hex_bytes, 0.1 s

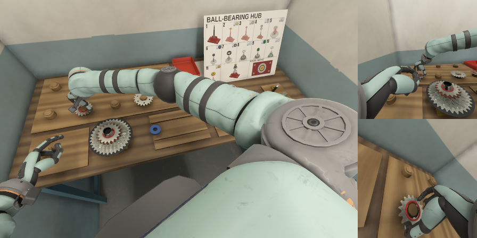R -371 539 385, 0 100 -2, -89 1 46, 37, tips 12 6 99, 13 73 99, 5 37 53. L -294 439 151, 46 71 54, 61 19 -77, 0, tips 28 -65 80, 24 -92 101, 4 -34 54. Base. Camera 576, 4 84 53, 100 -5 0

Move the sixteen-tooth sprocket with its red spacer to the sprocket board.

80480080A800800800BB9800800800800800800800800800800800800800800800FFF800800800800800800800800800800800800
